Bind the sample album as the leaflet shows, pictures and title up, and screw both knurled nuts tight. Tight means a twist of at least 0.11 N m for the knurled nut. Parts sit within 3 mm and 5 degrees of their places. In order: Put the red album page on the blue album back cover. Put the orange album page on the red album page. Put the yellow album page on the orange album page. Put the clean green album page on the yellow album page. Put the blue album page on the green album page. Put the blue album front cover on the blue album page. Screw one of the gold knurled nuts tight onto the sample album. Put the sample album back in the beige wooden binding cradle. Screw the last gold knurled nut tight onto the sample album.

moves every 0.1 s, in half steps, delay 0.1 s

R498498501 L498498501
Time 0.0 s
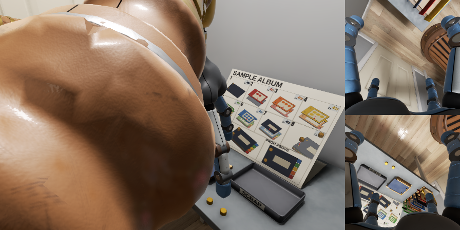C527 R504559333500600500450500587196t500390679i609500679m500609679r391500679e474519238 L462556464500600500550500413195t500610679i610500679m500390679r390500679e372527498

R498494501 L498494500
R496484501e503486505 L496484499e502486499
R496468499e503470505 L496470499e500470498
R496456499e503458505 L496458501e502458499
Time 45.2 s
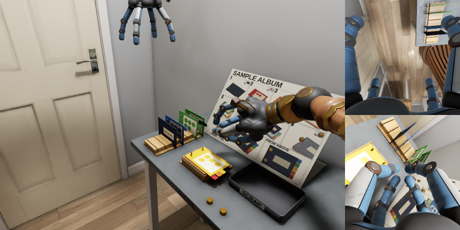C527 R539590408440555558566493575022t500479679i520500679m500520678r480500678e577537263 L472526482500600500597500477195t500610679i610500679m500390679r390500679e377470440

R486498536527492480500e486510524
R485500538529490480500e480514524
R483502537529490480500
R481508537529492480500
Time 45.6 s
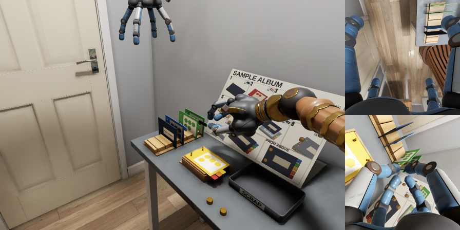C527 R536589419444550566556464575022t500479679i520500679m500520678r480500678e572541269 L472526482500600500597500477195t500610679i610500679m500390679r390500679e377471440

R477512536530492478500
R477514536528492478500
R480516534527492482500
R487510520517496490500
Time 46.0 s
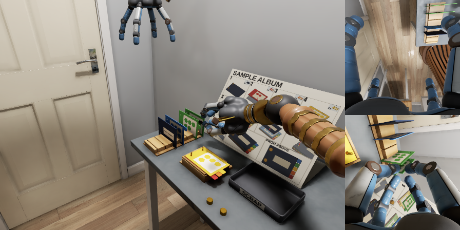C527 R532592427446545571544443569022t500479679i520500679m500520678r480500678e567545272 L472526482500600500597500477195t500610679i610500679m500390679r390500679e377470440

hold
hold
R499498496
hold
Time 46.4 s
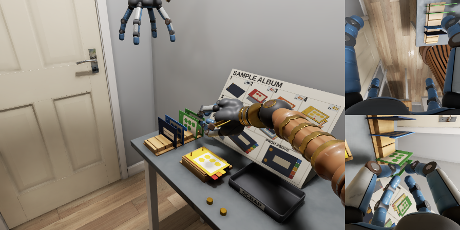C527 R530593429447542573540436566022t500479679i520500679m500520678r480500678e564547274 L472526482500600500597500477195t500610679i610500679m500390679r390500679e377470440

hold
R499498498
R499498498
R499498498
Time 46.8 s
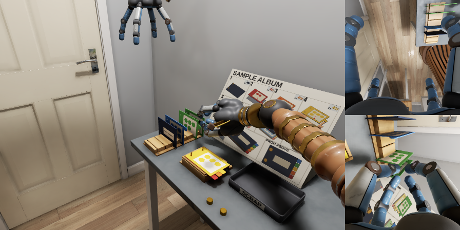C527 R530593430447542574540436566022t500479679i520500679m500520678r480500678e563547274 L472526482500600500597500477195t500610679i610500679m500390679r390500679e377471440

hold
hold
R489520512
R480540526e476500544
R475538529
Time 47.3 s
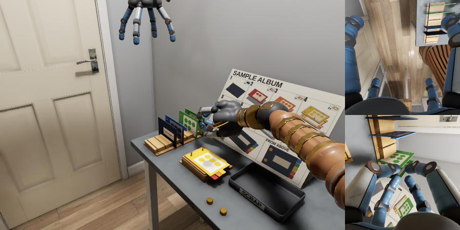C527 R528598433447542573540436566022t500479679i520500679m500520678r480500678e561548278 L472526481500600500597500477195t500610679i610500679m500390679r390500679e377470440

R480526524500500498500
R481520520
R483512519
R489504510
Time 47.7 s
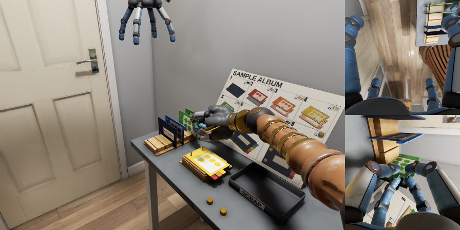C527 R523603438446542573539436566022t500479679i520500679m500520678r480498678e556548285 L472526482500600500597500477195t500610679i610500679m500390679r390500679e377470440

hold
Rr498503501
Rt500503500i498500500m500498500r501502501
Rt500505500i496500501m500496501r504502501
Rt500505500i495500500m500496500
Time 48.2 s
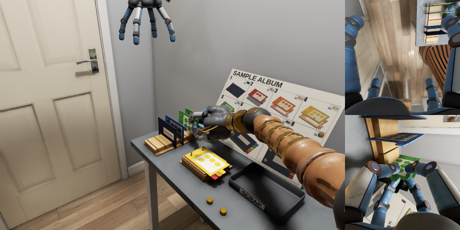C527 R523603439447543573540436566021t500480679i520500679m500520679r481498679e556548285 L472526482500600500597500477195t500610679i610500679m500390679r390500679e377470440

Rt500505500i494500500m500495500r506502500
R499498498t500505500i494500500m500494500r506501500
Rt500505500i494500500m500495500r506500500
Rt500501499i494500499m500494499r502500499
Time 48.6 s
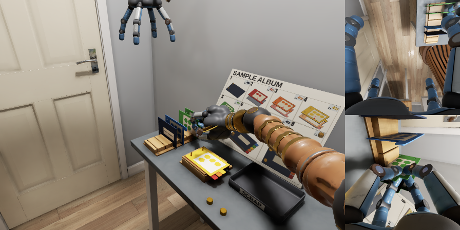C527 R523603439447542573539436566009t500486680i514500680m500515680r486500680e556548286 L472526482500600500597500477195t500610679i610500679m500390679r390500679e377470440

Rt500505497i492500496m500492496r508500496
Rt500514492i481500488m500480488r521500487
Rt500522486i471500478m501470479r531500478
Rt500523485i468500476m501468476r534500475
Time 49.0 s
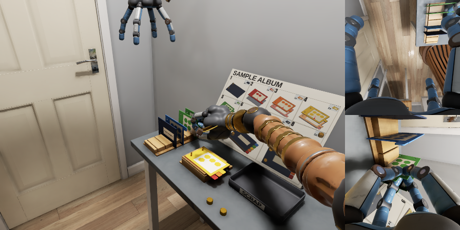C527 R523603439447542573539436566003t500489678i510500678m500511679r489501679e556548286 L472526482500600500597500477195t500610679i610500679m500390679r390500679e377470440

hold
Rr532499476
R501496496
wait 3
R504474491
R508452485
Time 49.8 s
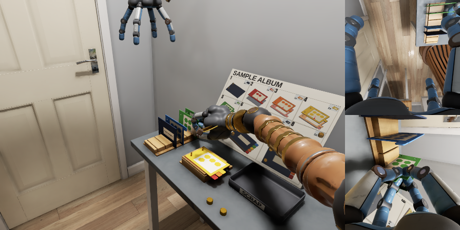C527 R523603439447543573539436566002t500489678i510500678m500511678r489501679e557548284 L472526482500600500597500477195t500610679i610500679m500390679r390500679e377470440

R513444480500500502500e532482485
R516444477497500505500e536478486
R529440466489502514500e539474480
R541438454479502522500e543470475
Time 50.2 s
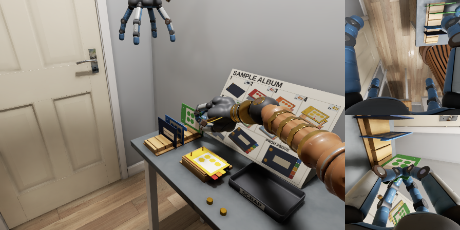C527 R526592435447543573541437566002t500489678i510500678m500511678r489501679e563545280 L472526482500600500597500477195t500610679i610500679m500390679r390500679e377470440

R547438447475502527500e543468475
R547440447475502527500e538470476
R545448447475502527500e534472479
R537460447475502529500e527476480
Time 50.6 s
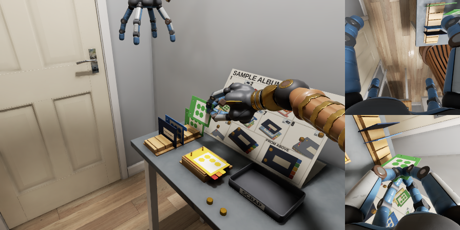C527 R536579425441545568553458574002t500489678i510500678m500511678r489501679e573538273 L472526482500600500597500477195t500610679i610500679m500390679r390500679e377470440

R529476447475504529500
R521494445475504527500
R515508444475502527500i470501477r532498476
R511516445475502529500
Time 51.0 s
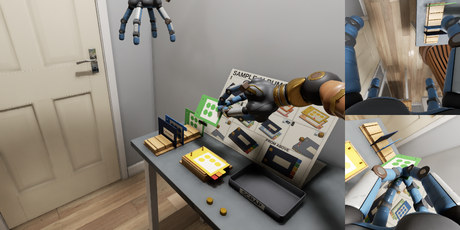C527 R543575412434544561562488577002t500489678i510500678m499511678r489501679e578536264 L472526482500600500597500477195t500610679i610500679m500390679r390500679e377471440

R507518444475502529500e502504484
R507520444475504527500
R509520445475504527500
R507522444473502527500
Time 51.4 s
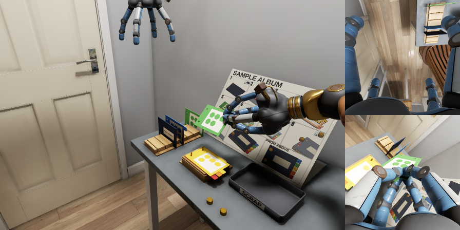C527 R545579400427541555565516575002t500489678i510500678m499511678r489501679e578538258 L472526482500600500597500477195t500610679i610500679m500390679r390500679e377471440

R509522445473502527500
R508522448475504527500e497506487
R507528452475504527500e496506493
R504536458475502527500e491510502
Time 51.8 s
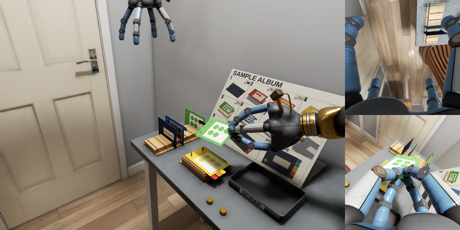C527 R547584388421535550561543566002t500489678i510500678m499511678r489501679e577540253 L472526482500600500597500477195t500610679i610500679m500390679r390500679e377470440

R504544466475504527500e487512513
R502552476475504527500r532497476e484512523
R498558481476504525500
R496558483476502523500
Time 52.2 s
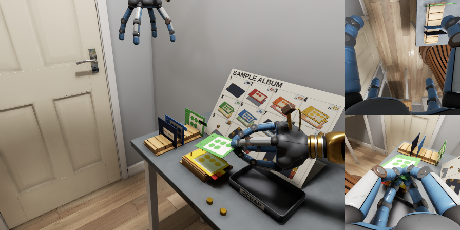C527 R547594382416527547551567554002t500489678i510500678m499511678r489501679e573544255 L472526482500600500597500477195t500610679i610500679m500390679r390500679e377471440

R498534489486502515500
R499510496
hold
hold
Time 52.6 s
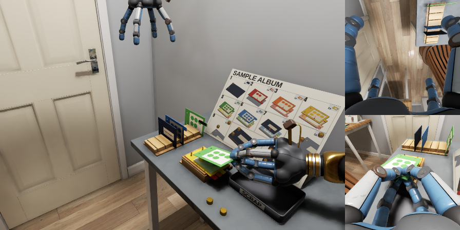C527 R547601381414523546545576547002t500489678i510500678m499511678r489501679e571545258 L472526482500600500597500477195t500610679i610500679m500390679r390500679e377471440

R491500510499498498500
R483504521
R480504524501498496500
R483504521501498496500
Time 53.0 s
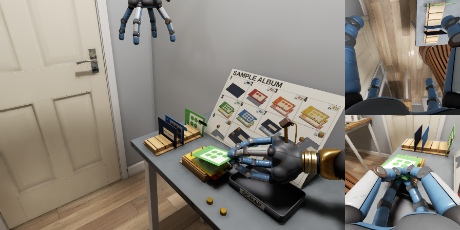C527 R545602384414524544546576547002t500489678i510500678m499511678r489501679e571545262 L472526482500600500597500477195t500610679i610500679m500390679r390500679e377471440

R484502515500498498500
R489500510
R493500504t499521486i470502478r532496476
R498502501500500500500
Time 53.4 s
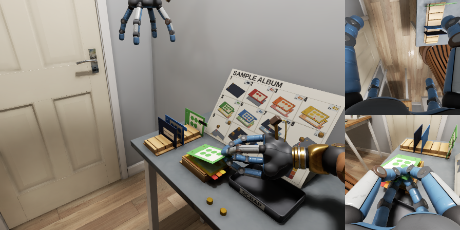C527 R542603387413525543546575548002t500489678i510500678m499511678r489501679e570545266 L472526482500600500597500477195t500610679i610500679m500390679r390500679e377471440

R498504500e503492515
R499504498
R499502496
hold
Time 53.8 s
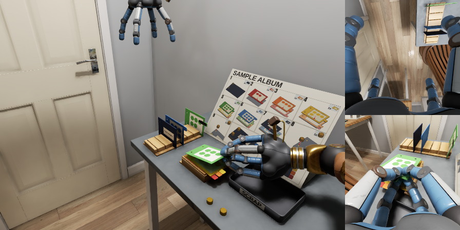C527 R541604388413525543546575548002t500489678i510500678m499511678r489500679e570544267 L472526482500600500597500477195t500610679i610500679m500390679r390500679e377471440

R501500496
hold
R500500498497500497500
R498500500495500495500
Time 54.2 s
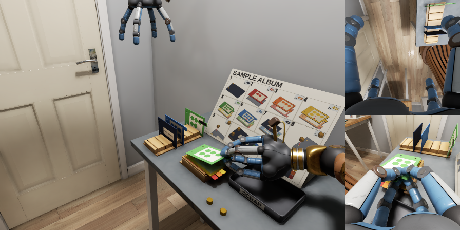C527 R542604388413526543546575548002t500489678i510500678m499511678r489500679e570544267 L472526482500600500597500477195t500610679i610500679m500390679r390500679e377471440

R496498499493500494500t499521486m502470478r532495476
R496496499493500494500t499521486
Rt499521486
Rt499521486i470503478
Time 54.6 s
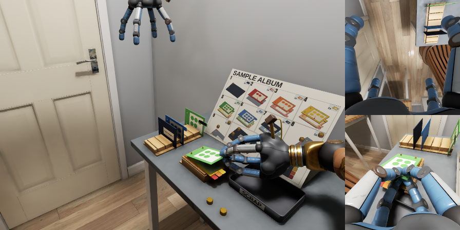C527 R541604388415531542549575544002t500489678i510500678m499511678r489500679e572542266 L472526482500600500597500477195t500610679i610500679m500390679r390500679e377471440

Rt499521486
Rt499521486
Rt499516490i477502484m502477484r525497483
Rt500506497i492501495m501492495r509498495
Rt500499500i501500500m500501500r499500500
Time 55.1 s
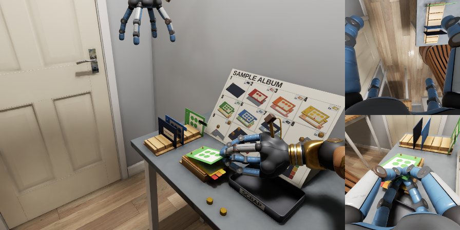C527 R541604388415531542549575544003t500489678i511500678m499512678r489501679e572542266 L472526482500600500597500477195t500610679i610500679m500390679r390500679e377471440

Rt500499500i501500500m500501500r499500500
Rt500498499i501500499m500501499r499499499
Rt500498499i502500499m500501499r499499499
Rt500495499i506500499m501504499r494499499
Rt500488500i512501500m501509500r488499499
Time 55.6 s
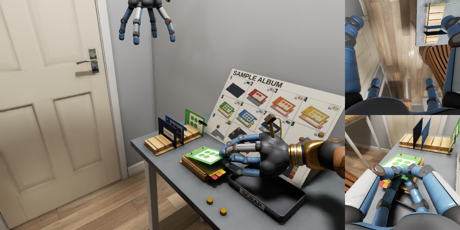C527 R541604388415531542549575544009t500486678i513499678m499514678r486501679e572542266 L472526482500600500597500477195t500610679i610500679m500390679r390500679e377471440

Rt500490501r489499500
Rt500495501i506500501r494500501
R501498496i502500501
R504500491493500494500
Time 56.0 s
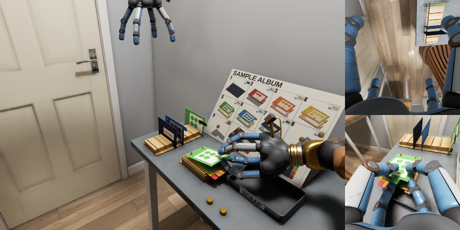C527 R541604388415531542549575544027t500475679i524500678m500522678r476500678e572542266 L472526482500600500597500477195t500610679i610500679m500390679r390500679e377471440

R508500483484500488500
R517498473480500487500m500501500
R525500463479500485500
R530498458481500485500e535464481
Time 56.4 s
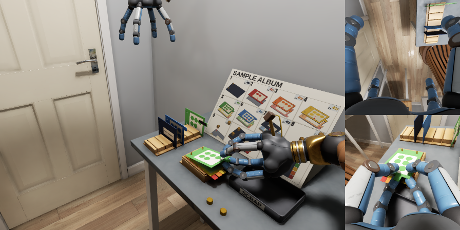C527 R543605385417541538554576537028t500476679i524500679m500523678r476500679e576539263 L472526482500600500597500477195t500610679i610500679m500390679r390500679e377471440

R528492459486498489500t500503500i497500500m500498500r503500500e531466482
R513470478503494486500t500503498i496500498m500497498r504500498e523474479
R496448499521492482500t500508496i489500494m500489495r511500494e518480475
R485446511527490480500t500501500i499500500m501500500r501500500
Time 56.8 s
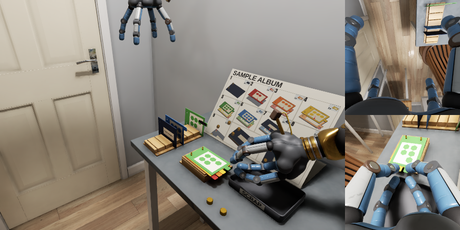C527 R549601378423553535563570534023t500479678i521500678m500521677r479500678e584532255 L472526482500600500597500477195t500610679i610500679m500390679r390500679e377471440

R484456515527490480500t500503499i495500498m500495498r506500498
R479470520527490482500t500507497i490500495m500490495r511500495
R478478524529490482500t500498501i503500502m500503502r497500502
R473486527529490480500t500498502i502500502m500503502r498500502
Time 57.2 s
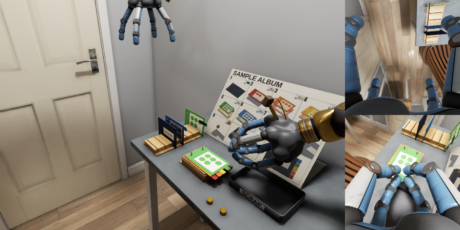C527 R545593383428557540569550552008t500485675i512500674m500513674r488500674e584531252 L472526482500600500597500477195t500610679i610500679m500390679r390500679e377471440

R471490528527492480500t500494504i508500505m500507505r492500505e496506507
R470490530527492482500e495506511
R470492530529492480500e489512510
R470492530529492480500e488514509
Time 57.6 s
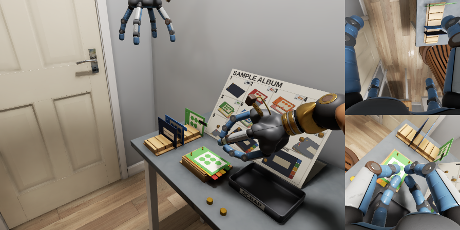C527 R539591390434558548570527566022t500479679i520500679m500520679r481500679e583533253 L472526482500600500597500477195t500610679i610500679m500390679r390500679e377471440

R471492528527490482500r499500500e487514511
R471494528527492482500e487514513
R470494530529492480500
R470494530529492480500
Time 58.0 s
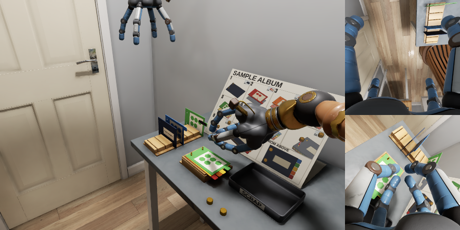C527 R532590398438556555568502574022t500479679i520500679m500521679r480500679e580536255 L472526482500600500597500477195t500610679i610500679m500390679r390500679e377470440

R471494528527492480500
R471496528527492480500
R470496530529492480500e484516517
R468500530529490480500
